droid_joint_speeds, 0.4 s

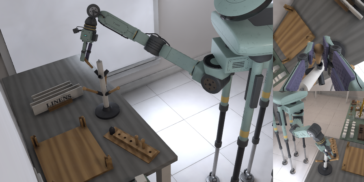R joints 47 102 -49 42 -93 106 21, 863 -235 328, 34 31 -89, -27 -87 -41, 17. Torso joints 606. Base. Camera 683 1168 1101, -5 -81 -59, -99 11 -7

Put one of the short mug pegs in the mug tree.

[0.05, -0.11, 0.10, 0.19, -0.07, 0.04, 0.11, 0.88, -0.001, 0.000, 0.000, 0.000]
